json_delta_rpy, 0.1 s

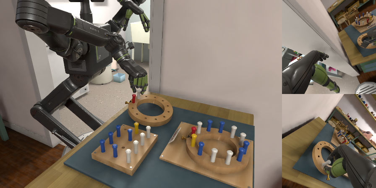R 389 -282 97, 3 -3 -100, 96 -27 4, 10, tips 15 30 124, 15 66 125, 7 44 66, -10 42 58, -22 40 53. L 296 -4 309, 0 0 -100, -100 0 0, 96, tips 15 12 123, 21 -106 124, 4 -106 125, -13 -107 122, -28 -104 102. Camera 599 -1012 441, -24 87 -43, 96 26 0

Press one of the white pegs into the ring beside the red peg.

{"right": {"position": {"x": -0.6, "y": -22.4, "z": 2.2}, "rotation": {"roll": -0.1, "pitch": 0.5, "yaw": -0.8}, "grip": 0.12, "index": {"index_x": 0.0, "index_y": -1.0, "index_z": 0.4}, "ring": {"ring_x": 0.1, "ring_y": 1.1, "ring_z": -0.4}}, "left": {"position": {"x": -0.1, "y": -0.3, "z": 0.0}}}
